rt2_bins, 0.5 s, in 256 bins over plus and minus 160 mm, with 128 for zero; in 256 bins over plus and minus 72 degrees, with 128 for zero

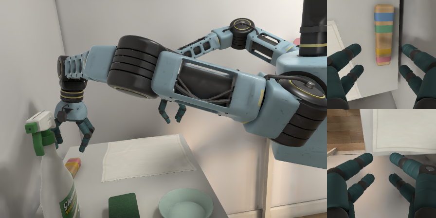R 516 -98 73, 0 0 -100, 79 62 0, 23, tips 19 -20 131, 19 19 131, -19 19 131, -19 -19 131. L 632 294 111, 17 11 -98, 81 55 21, 57, tips 19 37 131, 19 -37 131, -19 -37 131, -19 37 131. Base. Camera 37 694 399, 52 -80 -29, -85 -53 -7

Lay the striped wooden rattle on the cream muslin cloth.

0 128 128 128 128 128 128 204 128 128 128 128 128 128 128 128 128 128 128 128 140 136 81 128 128 129 124 128 128 128 128 128 128 128 128 128 128 128 128 128 128 128
